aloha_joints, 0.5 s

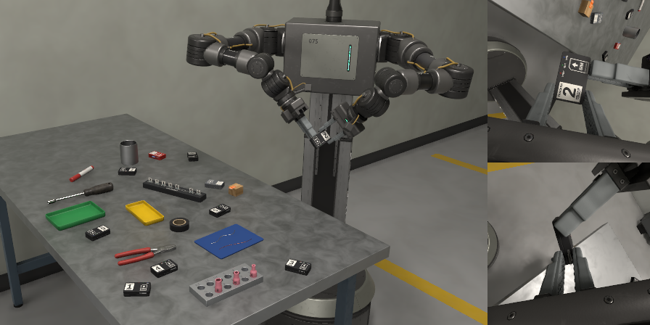R joints 93 30 -99 116 -40 -8 -135, 499 -5 241, 17 65 -74, 73 41 54, 13. L joints 83 31 -84 97 -58 29 -35, 483 47 238, -29 -68 -67, -19 -65 74, 39. Torso joints 845. Base. Camera 2219 207 824, -90 -23 -37, -25 97 1
[1.451, 0.545, -1.467, 1.699, -1.018, 0.497, -0.618, 0.36, 1.624, 0.516, -1.724, 2.024, -0.703, -0.140, -2.360, 0.12, 0.845, 0.000, 0.000, 0.000]

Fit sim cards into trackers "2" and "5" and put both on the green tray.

[1.450, 0.544, -1.466, 1.693, -1.020, 0.505, -0.618, 0.00, 1.646, 0.550, -1.714, 2.063, -0.717, -0.130, -2.342, 0.12, 0.845, 0.000, 0.000, 0.001]
